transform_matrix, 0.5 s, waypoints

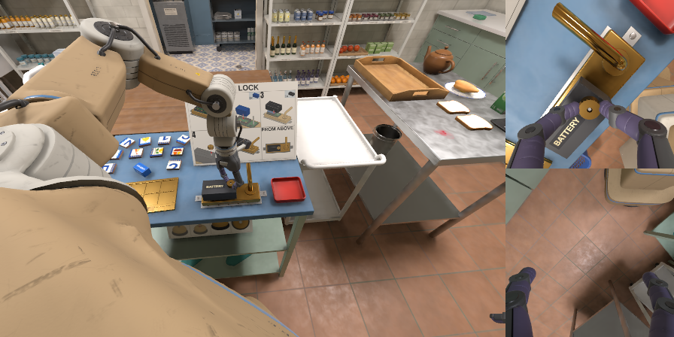R 458 -364 947, 0 0 -100, 0 100 0, 126, tips 0 -74 146, 0 74 147. L 335 388 939, 1 0 -100, -6 -100 0, 20, tips 0 18 145, 0 -18 146. Base. Head 42 48. Camera 73 53 1474, 50 45 -74, 67 -74 0
right matrix: -1.000 0.000 -0.002 0.458 0.000 1.000 0.000 -0.364 0.002 0.000 -1.000 0.947; gripper: 0.126; thumb: 0.000 -0.074 0.146; index: 0.000 0.074 0.147
left matrix: 0.998 -0.057 0.006 0.335 -0.057 -0.998 -0.001 0.388 0.006 0.001 -1.000 0.939; gripper: 0.020; thumb: 0.000 0.018 0.145; index: 0.000 -0.018 0.146
base: 0.000 0.000 0.000
head: 0.734 0.836

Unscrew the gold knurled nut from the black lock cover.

right matrix: -1.000 0.000 -0.002 0.458 0.000 1.000 0.001 -0.364 0.002 0.001 -1.000 0.947
left matrix: 0.484 0.875 -0.001 0.335 0.875 -0.484 0.002 0.389 0.002 -0.002 -1.000 0.940; gripper: 0.005; thumb: 0.000 0.007 0.141; index: 0.000 -0.001 0.139
